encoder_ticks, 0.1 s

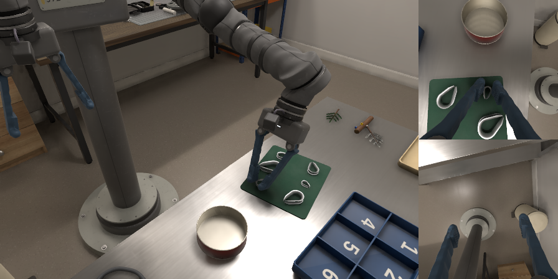R joints 94 37 -89 104 131 -113 93, 510 -147 206, 0 0 -100, 18 -98 0, 124. L joints 66 14 -38 28 95 -97 -48, 733 207 26, 10 -43 -90, -98 -21 0, 16. Camera 1064 -121 516, -67 39 -63, 52 86 -1
3118,2475,1035,3230,3538,762,3110,124,2794,2211,1620,2365,3124,948,1503,16

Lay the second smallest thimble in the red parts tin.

3118,2475,1035,3230,3538,762,3110,124,2757,2250,1615,2518,3115,945,1685,0
